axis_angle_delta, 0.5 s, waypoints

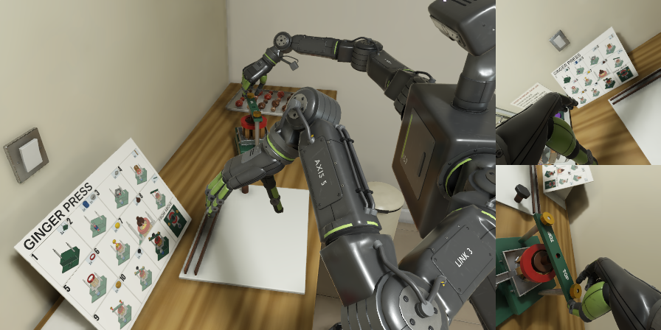R 518 -607 205, 23 -25 -94, 77 64 1, 20, tips 15 23 124, 15 72 125, 6 44 74, -10 40 66, -21 39 59. L 449 195 307, 0 0 -100, -100 0 0, 96, tips 15 12 123, 21 -106 124, 4 -106 125, -13 -107 122, -28 -104 102. Base. Camera 385 726 736, 9 -84 -54, -99 -11 -1

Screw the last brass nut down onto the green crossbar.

right position: 0.0 0.0 0.0; rotation: 0.24 0.25 -0.94 1.1; gripper: 1.1; thumb: 0.0 0.7 0.0; index: 0.0 -0.7 0.0; middle: 0.0 0.0 0.0; ring: 0.0 0.0 0.0; little: 0.0 0.0 0.0
left position: 0.0 0.1 0.0; rotation: -0.96 -0.25 0.12 0.1
base: 0.0 0.0 0.0
